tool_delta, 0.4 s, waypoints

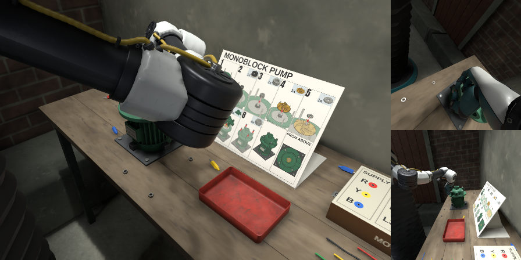R -132 409 657, -4 100 -3, -94 -3 33, 2, tips 18 34 106, 19 58 108, 7 44 66, -10 42 58, -21 41 53. Base. Camera 592, -1 57 82, 100 1 0

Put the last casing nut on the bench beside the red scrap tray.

R526446583499512530498t500502499i500498499m500500500r500499501l500500499 B500500500
